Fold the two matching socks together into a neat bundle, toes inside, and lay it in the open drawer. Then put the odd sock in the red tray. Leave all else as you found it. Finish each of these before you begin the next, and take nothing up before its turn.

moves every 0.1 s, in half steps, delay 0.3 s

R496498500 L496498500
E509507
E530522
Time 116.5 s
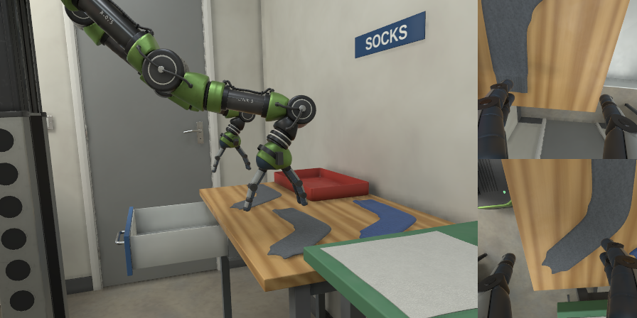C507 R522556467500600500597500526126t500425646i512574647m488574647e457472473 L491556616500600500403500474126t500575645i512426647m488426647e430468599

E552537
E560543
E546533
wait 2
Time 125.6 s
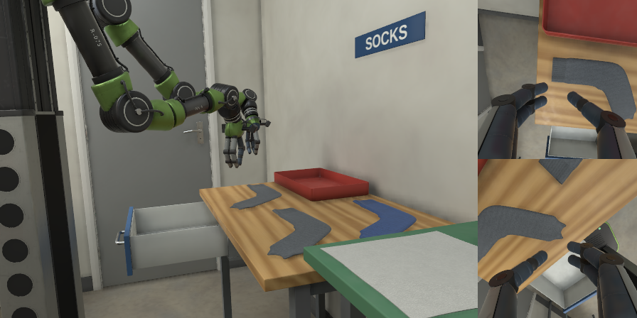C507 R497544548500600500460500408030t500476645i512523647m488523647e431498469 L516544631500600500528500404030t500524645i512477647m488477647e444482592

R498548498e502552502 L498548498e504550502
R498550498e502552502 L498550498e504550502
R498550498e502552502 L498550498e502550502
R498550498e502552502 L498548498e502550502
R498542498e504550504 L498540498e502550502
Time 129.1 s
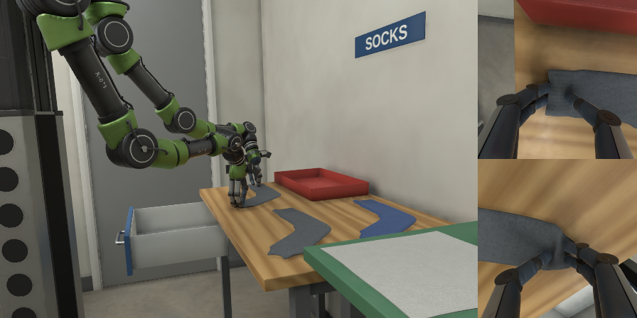C507 R499577551501600500459501409016t500484645i512517647m488516647e433518471 L518577631509600503527500404019t500518646i512483647m488480647e443504592

R500506504t500504500i500495500m500494499 L500506488t500495500i500506500m500505500
R500506504t500504500i500495500m500494499 L498506488t500495500i500506500m500505500
R500506504t500504501i500495500m500494500 L498506488t500496500i500506499m500505500
R500506504t500503501i500495500 L498506488t500496500i500507499m500505500
R500506502t500504500i500495500m500494499 L498506490t500496500i500506499m500505500
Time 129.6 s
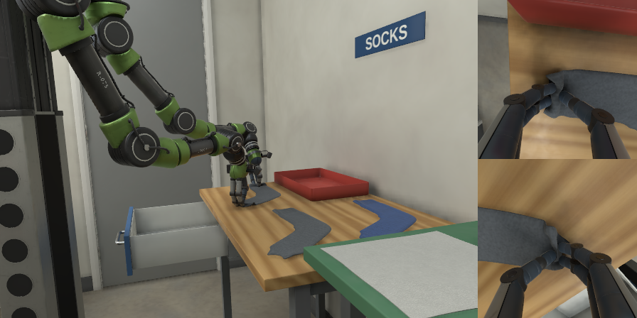C507 R500577552501600500459501409002t500490645i512509646m488508647e434517472 L518577629509600502527500404006t500510645i512490647m488485647e443505591

Rt500505500i500494500m500493499 L498506492t500496500i500506499m500505500
Rt500501500i500496500 Lt500495500i500503499m500505500
R498510498t500509496i500492496m500490495 Lt500501500m500506500
R500508498t500520489i500483491m500481490 L500504494t500501499m500507499
R502498498t500528483i500477487m500475486 L502496494m500507499
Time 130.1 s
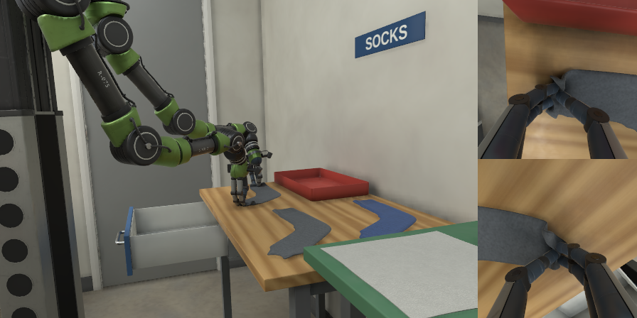C507 R500577553501600500459500409000t500493646i512506648m488506649e435517473 L519577628509600503527500404000t500506646i512493648m488489647e443505590

R506484494t500528482i500477487m500475486 L506482492m500507499
R516460488t500527483 L516458488m500507499
R526434479i500478488 L524434481i500503499m500503499
R539416465 L537416467t500488495i500511495m500510495
R547406453 L547406453500498502500t500478488i500518490m500517490
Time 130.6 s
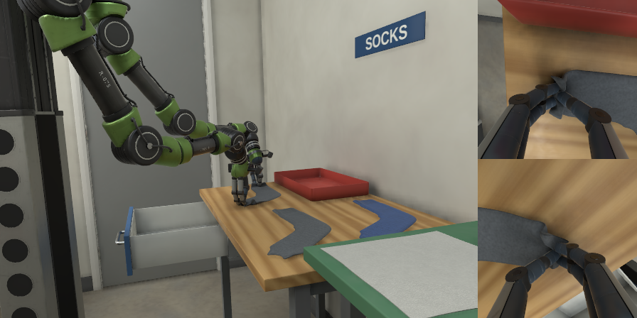C507 R501576553500600500459500409000t500494645i512504647m488505648e435517473 L520576627508600502527500404000t500508646i512494648m488494648e443505590

R557402443500498500500 L555402443t500473483i500522487m500522487
R563402435 L561402435500498504500t500474484
R563406431 L561406433498498502500
R562414423500498502500 L558412427498498502500t500475485i500521489
R556428413500496500500 L552428417498496502500
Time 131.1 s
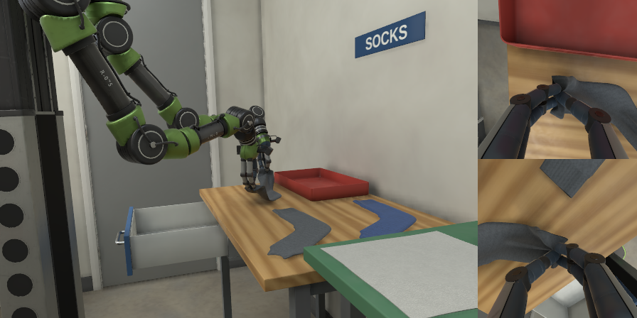C507 R511558545501600500459501409000t500494645i512504647m488504648e439516472 L529558619508600502528500404000t500507645i512497646m488495647e447504587

R550448399 L546448403
R544472385 L540470389500498502500
R541488377498498500500 L535486379500498502500
R539498371 L531496373
R537500369498498502500 L531500373498498502500
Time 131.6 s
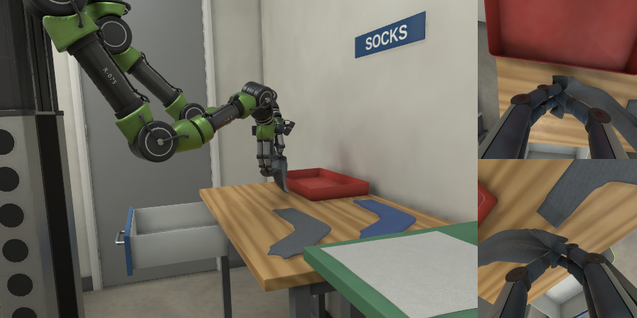C507 R524542527500600501461501408000t500494645i512504647m488504648e446514468 L541543602506600502530500404000t500507645i512497646m488495647e455500582

R537500369500498502500 L531500375498498502500
R537500369500496500500 L531500375498498502500
R537502369 L531500373498498502500
R537502367 L531500373498496502500
R537502367498498500500 L529500373
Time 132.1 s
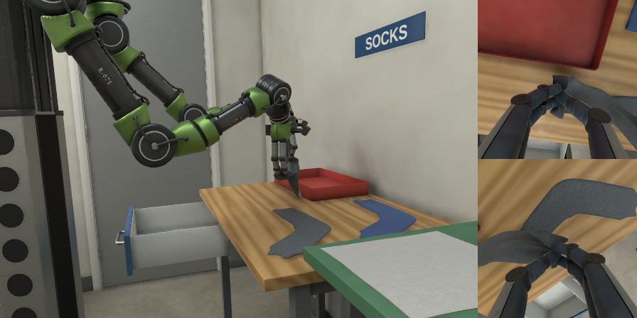C507 R532542500500600500463500407000t500494645i512504647m488504648e448515458 L548542576504600501531500405000t500507645i512497646m488495647e458501571

R539500369 L529500375500498502500
R539500371500498500500 L529500375500498502500
R537500373500498500500 L531500377
R535500377 L531498381498498502500
R530498387498498500500 L526500393
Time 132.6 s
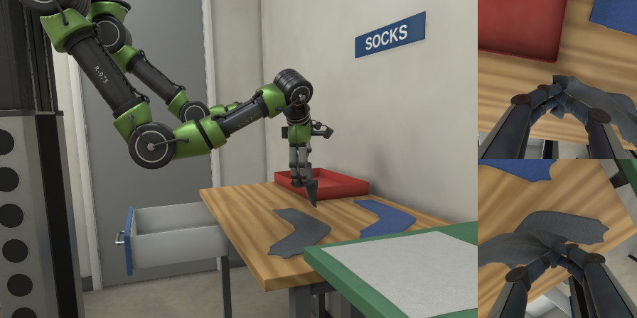C507 R542542469500600500464500407000t500494645i512504647m488504648e453514447 L556542546501600501533500406000t500507645i512497646m488495647e463498557

R524498412 L518498416498498500500
R515498440498498500500 L511498442
R507498470
L500498490
L498498500
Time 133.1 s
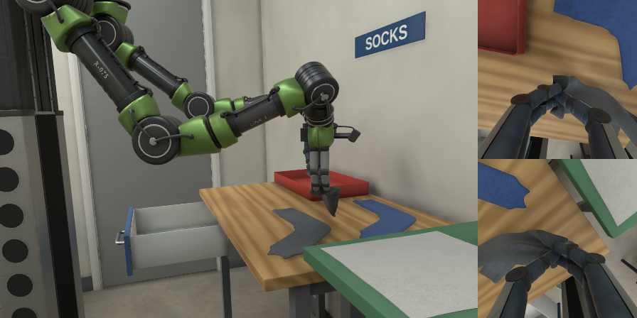C507 R548543447500600500466500406000t500494645i512504647m488504648e459510438 L561543525500600500534500406000t500507645i512497646m488495647e469492548

hold
hold
hold
hold
R498498504 L496498504
R498498506
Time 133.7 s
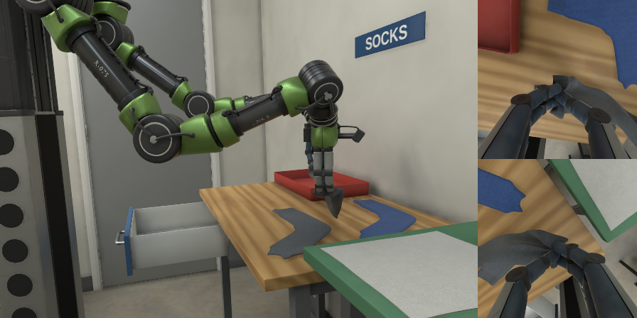C507 R549543446500600500466500406000t500494645i512504647m488504648e459510438 L562543523500600500534500406000t500507645i512497646m488495647e469492547

hold
L498498502
hold
hold
R496510500 L498510502
R496522500 L496522502
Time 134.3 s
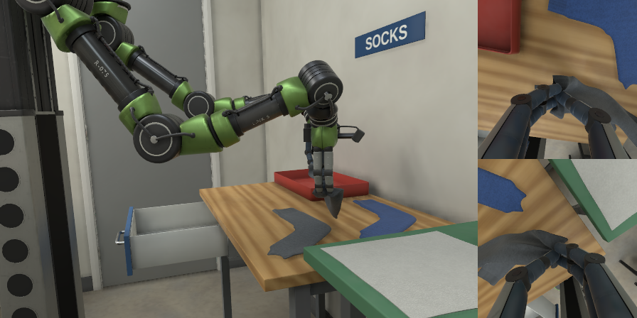C507 R549543446500600500466500406000t500494645i512504647m488504648e459510438 L562543524500600500534500406000t500507645i512497646m488495647e469492547

R492544502 L492544502
R490558502 L488560502
R480570504 L478570504
R470572505 L468572505
R458568507 L458568507
R450562509 L452560509
